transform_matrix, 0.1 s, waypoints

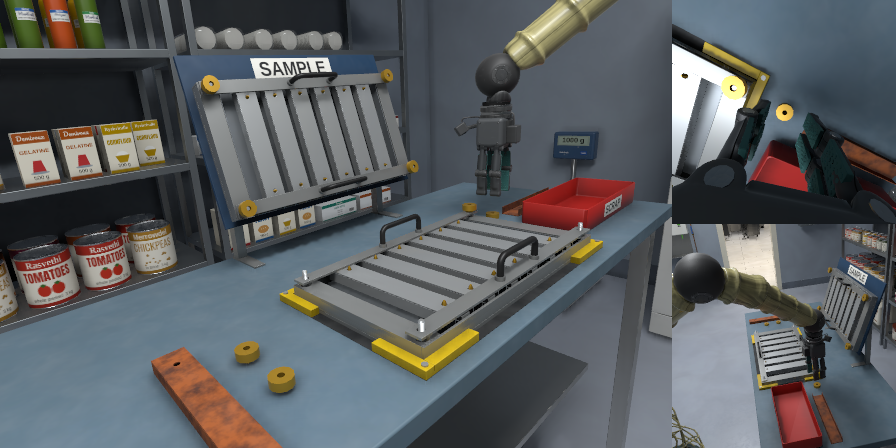R 726 -468 81, 1 0 -100, -18 -98 0, 46. Base. Camera 577 499 295, 48 -83 -29, -87 -48 -8
matrix: 0.984 -0.176 0.011 0.726 -0.176 -0.984 0.002 -0.468 0.010 -0.004 -1.000 0.081; gripper: 0.046
base: 0.000 0.000 0.000

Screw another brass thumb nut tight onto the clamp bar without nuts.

matrix: 0.985 -0.175 0.010 0.726 -0.175 -0.985 0.003 -0.468 0.010 -0.005 -1.000 0.071
